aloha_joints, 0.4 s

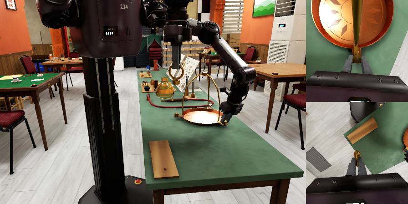R joints 125 4 -115 93 -66 34 -30, 457 31 394, 0 0 -100, -47 88 0, 6. L joints 64 54 -108 60 -70 3 -96, 358 489 41, -36 9 -93, 25 97 0, 23. Torso joints 813. Base. Camera 955 -445 492, -76 57 -31, 61 79 -3
[1.112, 0.949, -1.879, 1.043, -1.220, 0.049, -1.676, 0.21, 2.187, 0.069, -2.003, 1.615, -1.160, 0.597, -0.526, 0.06, 0.813, 0.000, 0.000, 0.000]

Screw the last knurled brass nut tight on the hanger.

[1.244, 1.044, -2.115, 1.426, -1.014, -0.323, -2.289, 0.00, 2.186, 0.068, -2.003, 1.614, -1.159, 0.596, -0.525, 0.00, 0.813, 0.000, 0.000, 0.000]
